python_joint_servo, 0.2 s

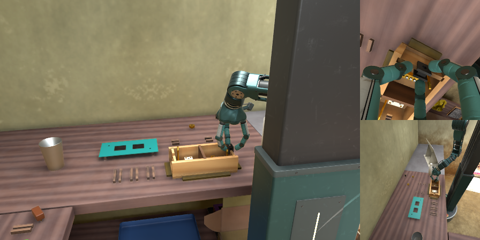R joints -60 -33 127 -35 -75 -115, 200 91 75, -1 1 -100, -100 2 1, 31, tips 0 -23 152, 21 12 152, -20 12 152. Torso joints 837. Base. Camera -621 358 534, 91 -11 -39, -13 -99 -3
arm.servo_j([-1.056, -0.584, 2.211, -0.613, -1.303, -1.999])
arm.gripper.move(0.031)
arm.move_thumb(0.000, -0.023, 0.152)
arm.move_index(0.021, 0.012, 0.152)
arm.move_middle(-0.020, 0.012, 0.152)
torso.move(0.837)
base.move(0.000, 0.000, 0.000)

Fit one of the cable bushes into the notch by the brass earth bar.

arm.servo_j([-1.056, -0.586, 2.234, -0.610, -1.321, -2.011])
arm.move_index(0.020, 0.012, 0.153)
arm.move_middle(-0.021, 0.012, 0.153)
